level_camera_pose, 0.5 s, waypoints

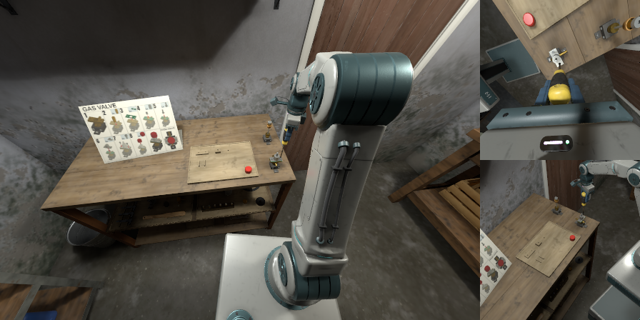R 213 471 541, 0 100 1, 28 -1 96, 32. Camera 692, 0 77 64, 100 0 0
R553618385500600501528499596032

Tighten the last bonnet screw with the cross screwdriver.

R552619385500600500600500504023
